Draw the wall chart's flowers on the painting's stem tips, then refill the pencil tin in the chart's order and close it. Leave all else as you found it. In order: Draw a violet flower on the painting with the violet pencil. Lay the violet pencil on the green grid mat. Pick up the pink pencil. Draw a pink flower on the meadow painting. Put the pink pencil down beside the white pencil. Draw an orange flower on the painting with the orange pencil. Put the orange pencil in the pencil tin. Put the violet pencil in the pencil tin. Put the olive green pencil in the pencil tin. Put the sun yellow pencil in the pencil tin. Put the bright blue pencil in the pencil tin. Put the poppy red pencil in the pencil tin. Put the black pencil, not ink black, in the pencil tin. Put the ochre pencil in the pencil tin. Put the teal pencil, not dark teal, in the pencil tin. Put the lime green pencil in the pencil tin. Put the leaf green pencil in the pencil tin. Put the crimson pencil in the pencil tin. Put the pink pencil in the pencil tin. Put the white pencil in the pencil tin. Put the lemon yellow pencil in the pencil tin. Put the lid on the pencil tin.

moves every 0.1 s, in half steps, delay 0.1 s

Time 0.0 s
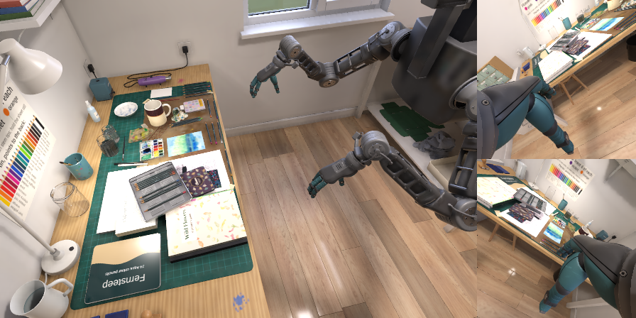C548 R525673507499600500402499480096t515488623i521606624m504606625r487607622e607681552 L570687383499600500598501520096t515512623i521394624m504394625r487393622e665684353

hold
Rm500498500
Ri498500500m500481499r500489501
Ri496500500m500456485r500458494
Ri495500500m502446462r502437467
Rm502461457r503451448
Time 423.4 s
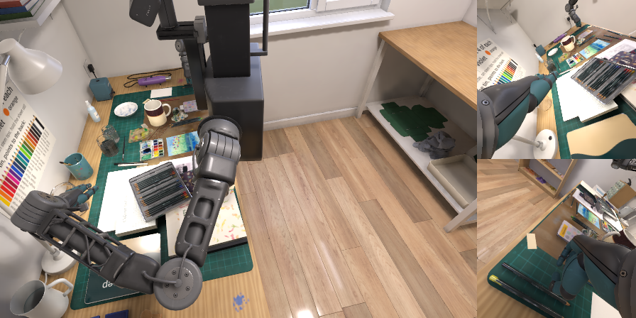C548 R421718607497599513521513403005t517532607i518562608m506543574r490540566e476629573 L379666348500600500533500406029t556396574i527357597m504346602r482355598e462645291

R501514530
R500510512
hold
hold
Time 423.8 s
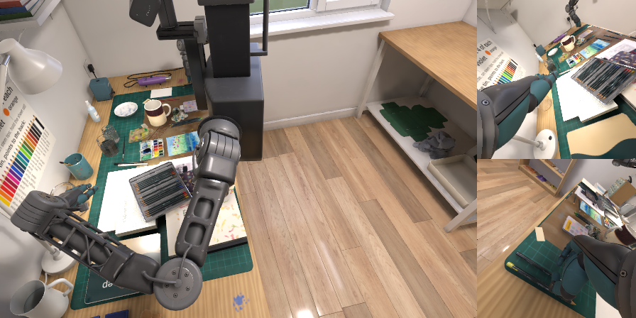C548 R421719609497599514521514403005t517532607i518562608m506543574r490540566e474632573 L379666348500600500533500406029t556396574i527357597m504346602r482355598e462645291

hold
R502504502
R502508502
R502510502
R502510502
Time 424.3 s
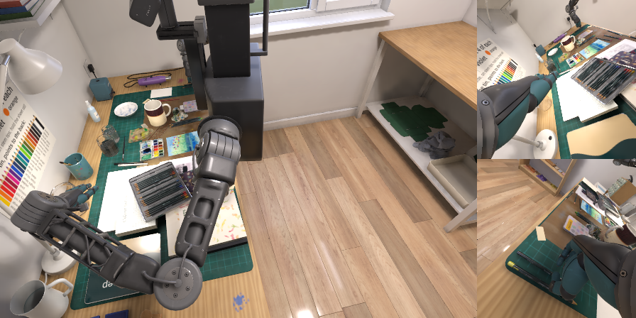C548 R421720610497599514521514403005t517532607i518562608m506543574r490540566e473633573 L379666348500600500533500406029t556396574i527357597m504346602r482355598e462645291

R502510502
R502512502
R502512500
R502510500
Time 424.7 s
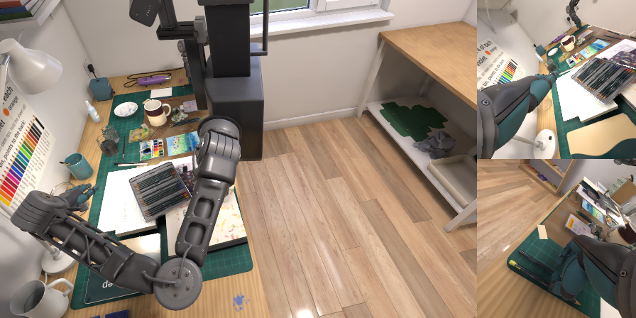C548 R422723610497599514521514403005t517532607i518562608m506543574r490540566e473634573 L379666348500600500533500406029t556396574i527357597m504346602r482355598e462645291

R502510500
R500510500
R500510500
R500510500
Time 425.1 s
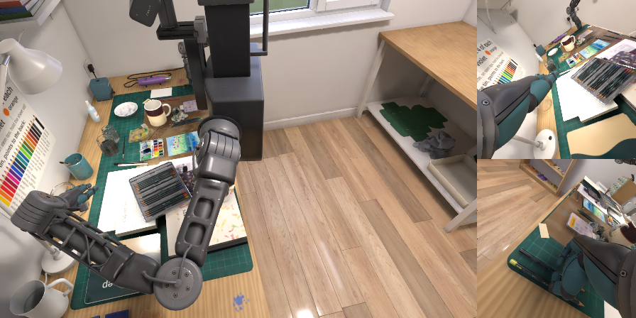C548 R422725610497599514521514403005t517532607i518562608m506543574r490540566e472635572 L379666348500600500533500406029t556396574i527357597m504346602r482355598e462645291

R500512500
R500512500
R500512500
R500510500
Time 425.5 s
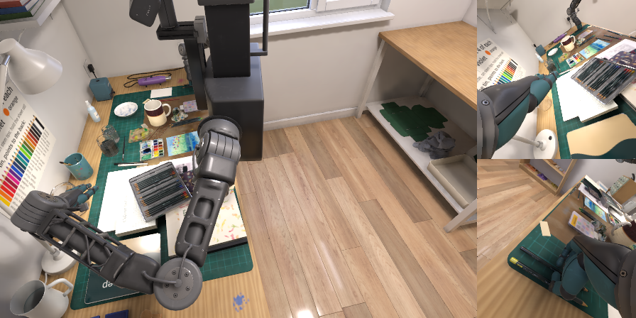C548 R422728610497599513521514403005t517532607i518562607m506543574r490540566e471637572 L379666348500600500533500406029t556396574i527357597m504346602r482355598e462645291

R500500500
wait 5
Rt500501500
R500502500t500505500i500496501
hold
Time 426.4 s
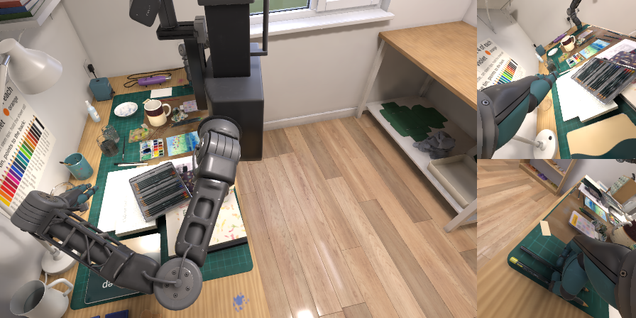C548 R422727610497599514521514403005t517533607i518562608m506543574r490540566e471636572 L379666348500600500533500406029t556396574i527357597m504346602r482355598e462645291

Ri500495500
Ri501495500
Ri500495500
R500502502t500497499i500499500
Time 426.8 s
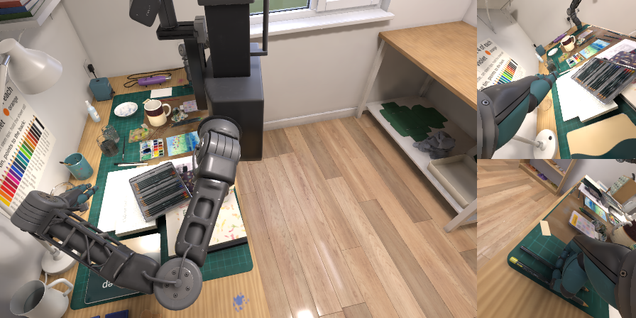C548 R422727610497599514521514403000t517537607i519556608m506543574r490540566e471637572 L379666348500600500533500406029t556396574i527357597m504346602r482355598e462645291

Rt501500498i501499499
Rt501504497i501497498m500500497r500500497
R500498500t501506497i501494497
R500484500m500500497r500500497
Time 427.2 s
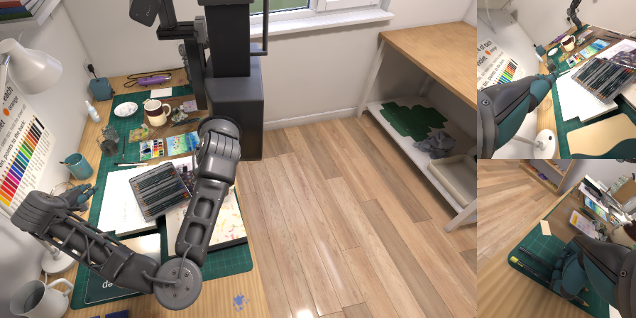C548 R422728610497599514521514403000t518536606i519555608m506543571r490540563e471637572 L379666348500600500533500406029t556396574i527357597m504346602r482355598e462645291

R499466494m500500497r500500497
R502452471t501506497m500500497
R503448443m500500497r500500497
R507458416498498498500m500500497r500501497
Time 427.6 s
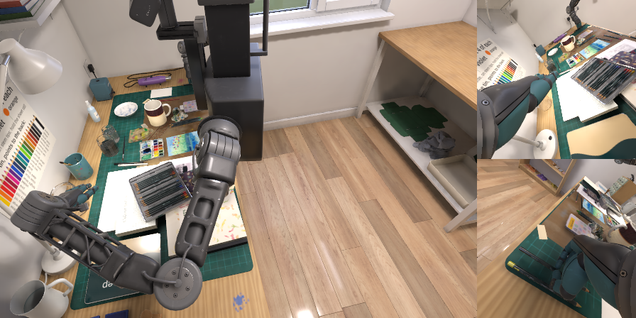C548 R422720606497599514521514403000t518535606i519554608m507544568r490540561e478627574 L379666348500600500533500406029t556396574i527357597m504346602r482355598e462645291

R508472397496496499500
R507482388496494501500m500500497r500501498
R509486387496494501500
R509488387
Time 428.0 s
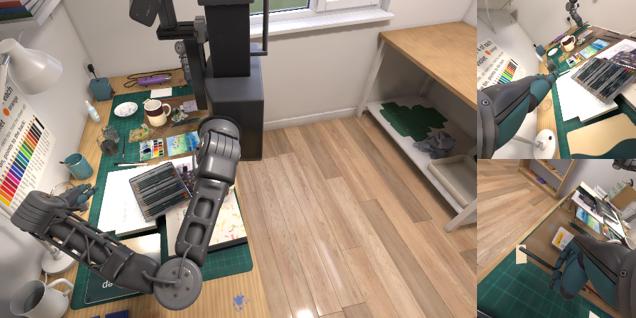C548 R424714582497599513525513404000t518535606i519554608m507544564r490542557e486616573 L379666348500600500533500406029t556396574i527357597m504346602r482355598e462645291

R509490387496496499500m500501498r500501499
R507492388496494499500
R507494388
R509492387498496500500
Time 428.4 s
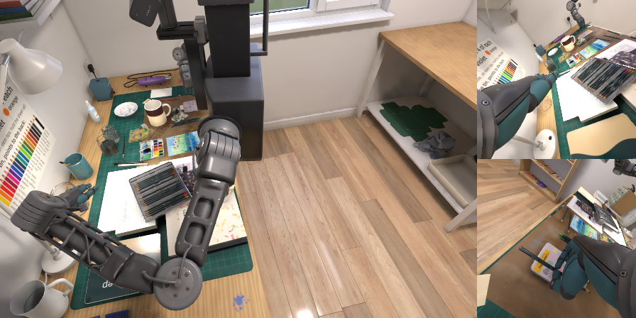C548 R426712561497599511528512405000t518535606i519554608m507545563r490543556e489611572 L379666348500600500533500406029t556396574i527357597m504346602r482355598e462645291

R509492387496494501500
R507494388
R507494388496496499500
R505492388496494499500
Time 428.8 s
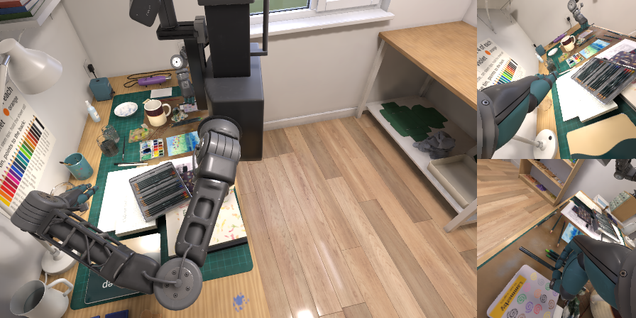C548 R427710537496599510531511405000t518535606i519554608m507545562r490543556e489610572 L379666348500600500533500406029t556396574i527357597m504346602r482355598e462645291

R503492388
R497492387498496500500
R495492387496494499500
R490492386496494499500
